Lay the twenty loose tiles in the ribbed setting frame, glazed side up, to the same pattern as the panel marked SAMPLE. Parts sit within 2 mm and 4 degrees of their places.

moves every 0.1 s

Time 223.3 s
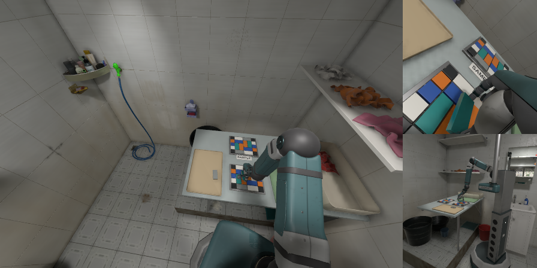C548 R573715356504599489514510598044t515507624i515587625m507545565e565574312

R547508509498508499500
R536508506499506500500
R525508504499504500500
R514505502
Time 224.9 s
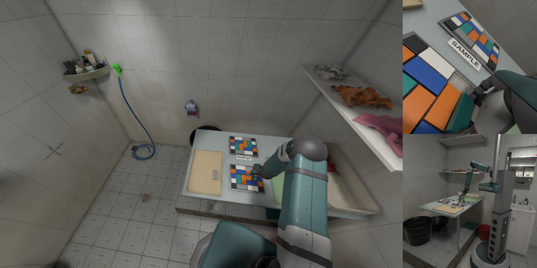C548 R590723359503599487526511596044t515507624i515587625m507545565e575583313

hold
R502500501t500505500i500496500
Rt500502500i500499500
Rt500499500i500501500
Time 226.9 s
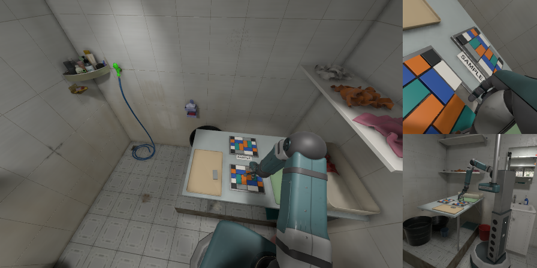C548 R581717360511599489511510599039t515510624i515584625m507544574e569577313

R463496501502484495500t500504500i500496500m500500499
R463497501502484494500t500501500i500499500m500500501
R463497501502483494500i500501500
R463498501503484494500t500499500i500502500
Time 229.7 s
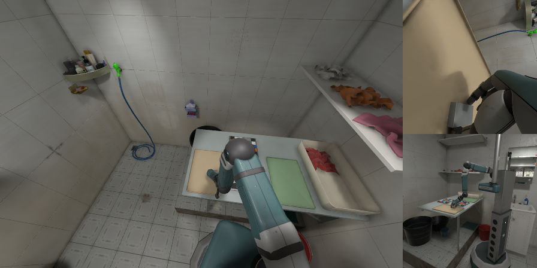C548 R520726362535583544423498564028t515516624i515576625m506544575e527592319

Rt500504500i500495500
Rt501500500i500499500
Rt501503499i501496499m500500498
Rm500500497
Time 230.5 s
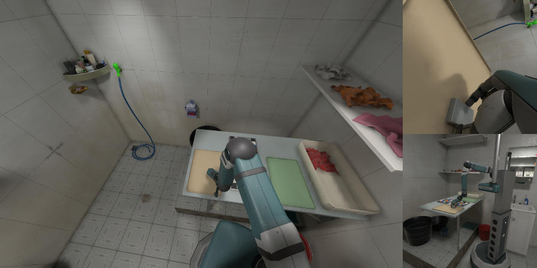C548 R520725362532588536429498570022t515520624i516570625m506544570e528590318

R501499502492512509500t501504500
R501499502492512509500i500496499
R502499502493512509500t501504500i500495499
R502500501493513509500t501505499
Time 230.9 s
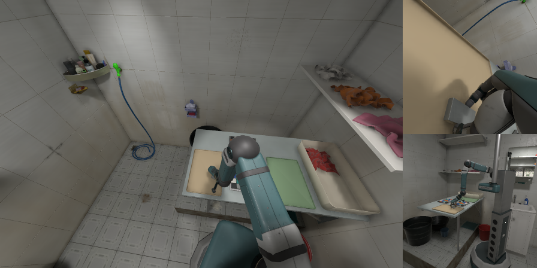C548 R520725363525595520442498582020t515521625i515569625m506544568e529588318

R501500501494513509500
R501499501495513509500
R502499501496513509500
R502500502496513509500
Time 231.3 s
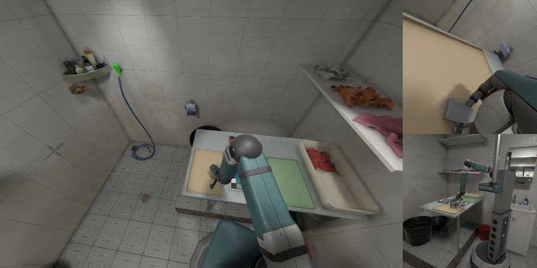C548 R520725363514599509460498592019t515522624i515569625m506544568e531587318

R502500501496514509500
R502500501497514509500
R502500501498511508500
R501499500499509506500
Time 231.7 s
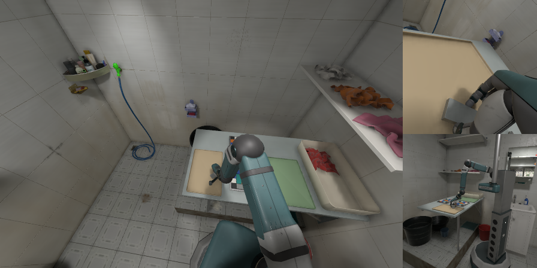C548 R521725363502600502478498598019t515522624i515569625m506544568e532586318

R501493500
R502487500500502501500
R507483501499502500500t499503500
R514482502498504500500
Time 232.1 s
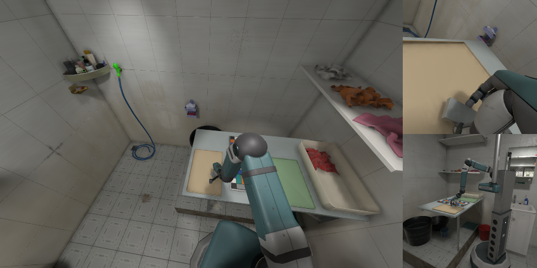C548 R522721363499600502484498599019t515522624i515569625m506543568e534582317

R527483505497508501500
R539486507495511501500
R545489508495512501500
R548493508495513501500
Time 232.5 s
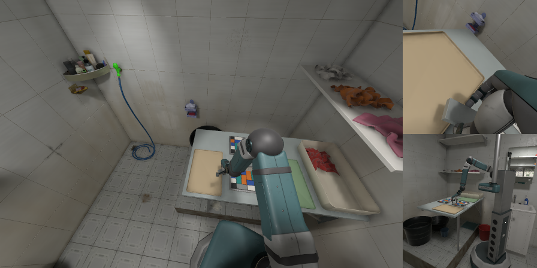C548 R536714365497600496498504600019t515522625i515569625m506543568e543576315

R550496508495514501500
R550498509495514502500t500505499i501495499
R551499509495513502500i501494499m500500499
R551501509495513502500t500506499
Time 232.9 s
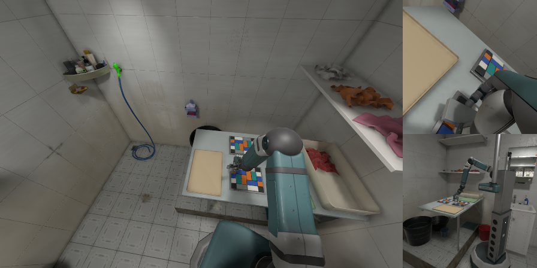C548 R556714369493599489519512598019t515522624i515569625m506543568e555576314

R551503508495513502500t500506499i501493499m500501498
R550504508495512502500
R547505507496511502500
R543506506496510502500m500500499
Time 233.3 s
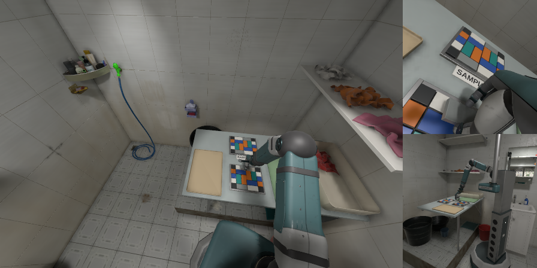C548 R576715372487598484535520591019t515522624i516568626m506544566e567580314

R534506504497508501500
R524506503499505501500
R513503502500503500500i500495499
Rt500504499i500496499m500500501
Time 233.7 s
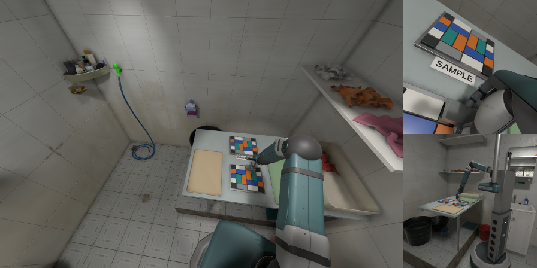C548 R587718373484597482543523587019t515522624i516568626m506544566e572584314

R501500499
Rm500500502
hold
hold
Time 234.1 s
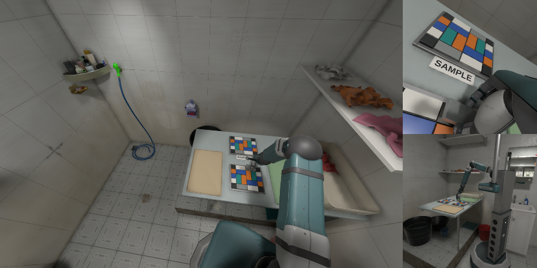C548 R587718373484597482543523587019t515522624i515569625m507544567e573584314

R501503499504499498500
R501507499507498496500
R501510499505499497500
R500511500502500499500
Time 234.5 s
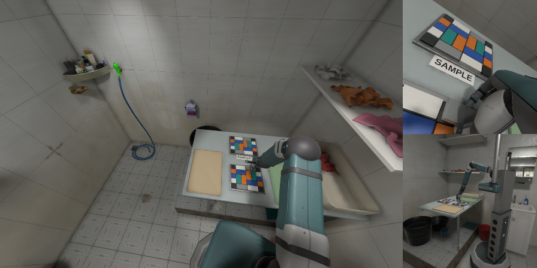C548 R588721373487599489542516589019t515522624i515569625m507544568e573585315

R500509500
R500505500
R502502500
R503500501
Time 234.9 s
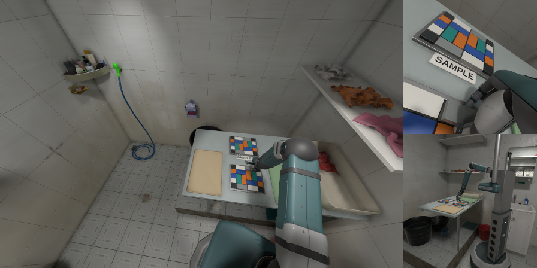C548 R588723373487599489542515589019t515522624i515568625m507544568e573588316

R502500501
Rt500503500i501497500
R501500500t500501500i500499500
Rt500499500i500501500
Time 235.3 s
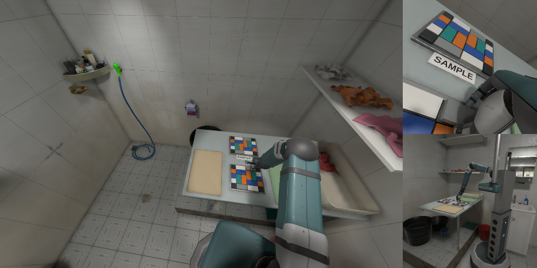C548 R588723374488599489542515589020t515521624i516568626m507544568e574588316

Rt500497500i500504500
Rt500497500i500504500
hold
Rt500500499
Rt500501500i499503500
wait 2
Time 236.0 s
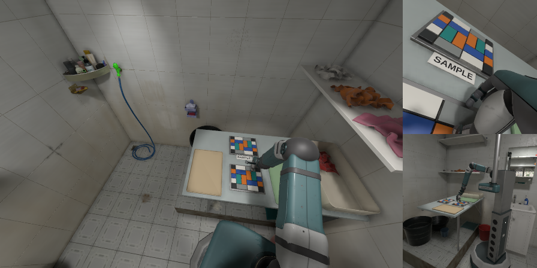C548 R589723374488599489542515589024t515519624i515572625m507544568e574588316

R500494500i500502500
R501487499t500495500i500508500m500500501
R506485493500501499500t500483500i500518500m500499504
R512487485501502499500t500484500i500516500m500499505
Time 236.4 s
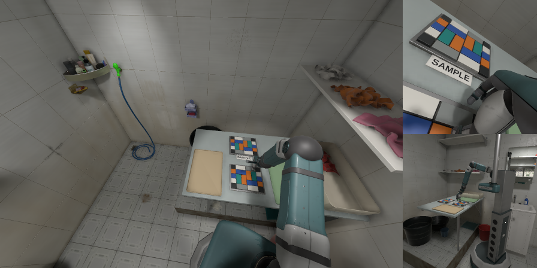C548 R590719372488599489543515589033t515514624i515581626m506544569e574584314

R519484477502503498500i500510500
R524481470502504497500m500500503
R528480466502505497500
R529481464501505497500
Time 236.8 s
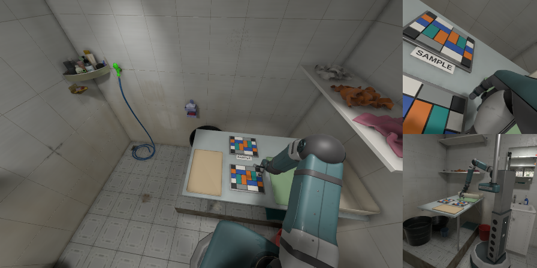C548 R599711361491599493548510587049t515503624i515591626m506543574e579575307

R530482464501505497500
R530484463501506496500
R531486462502507496500
R531488462501507496500
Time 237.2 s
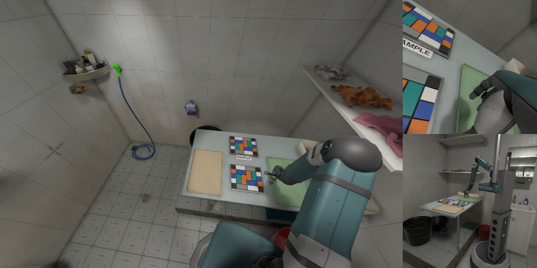C548 R611704345496600497556505582049t515503624i515591626m506543574e585566298

R530489464501507496500
R528491468501506496500
R522494474500505497500
R516496481500504498500
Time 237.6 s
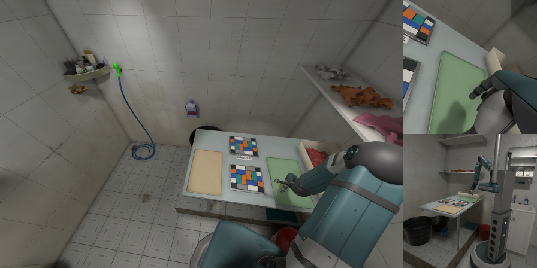C548 R622700332501600499564501577049t515503624i515591626m506543574e591562290

R509498490
hold
R501500499
hold
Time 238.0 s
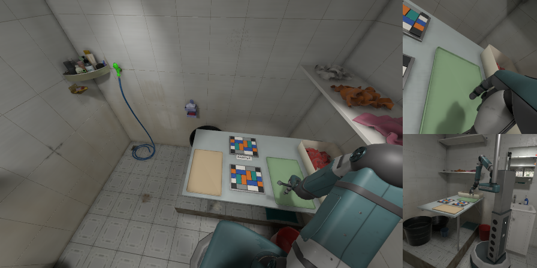C548 R624700329502600498565500576049t515503624i515591626m506543574e592562289

hold
hold
hold
hold
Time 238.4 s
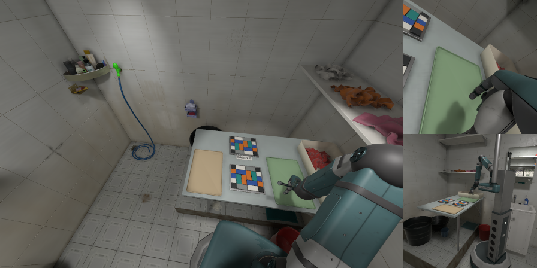C548 R624700329502600498565500576049t515503624i515591626m506543574e592562289

hold
hold
hold
hold
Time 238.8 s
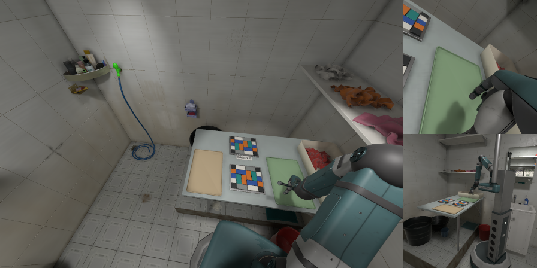C548 R624700329502600498565500576049t515503624i515591626m506543574e592562289

done
